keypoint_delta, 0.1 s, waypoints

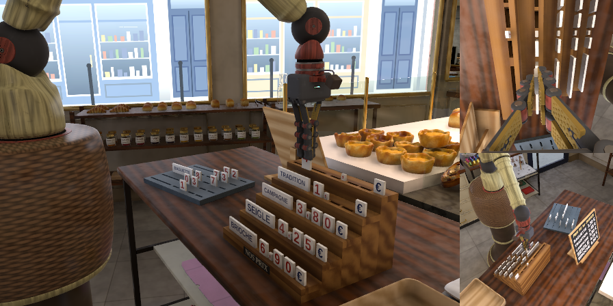R 178 235 907, 1 100 1, -86 1 -50, 5. Base. Camera 473, -1 25 97, 100 2 0

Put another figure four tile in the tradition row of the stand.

R540510431495500496505500500 B500500500
